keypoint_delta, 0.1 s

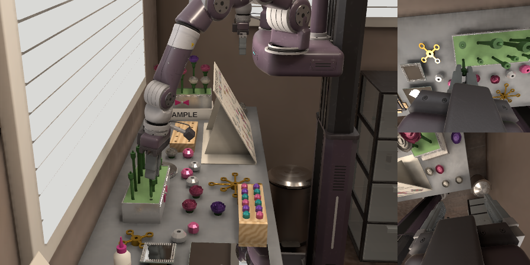R 191 468 2271, 0 100 0, 6 0 100, 94. L -126 598 1279, -13 99 5, 31 -1 95, 13. Base. Camera 741, 0 35 94, 100 0 0

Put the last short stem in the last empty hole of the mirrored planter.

R500500500500500500500500500 L499505500497501488505501513 B500500500
